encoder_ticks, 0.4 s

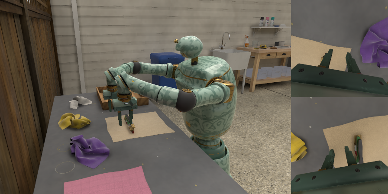R joints 115 17 -94 70 134 -110 -1, 627 -89 83, 0 1 -100, -100 0 0, 32. L joints 112 28 -84 79 135 -123 3, 616 160 110, 0 0 -100, 100 -1 0, 41. Torso joints 166. Base. Camera 821 1053 563, -31 -89 -33, -94 33 0
3359,2241,980,2848,3570,793,2033,32,3328,2369,1094,2945,3590,650,2085,41,166,0,0,2048

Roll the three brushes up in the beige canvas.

3315,2217,986,2785,3523,817,1982,32,3264,2246,1103,2821,3486,709,2042,34,166,0,0,2048
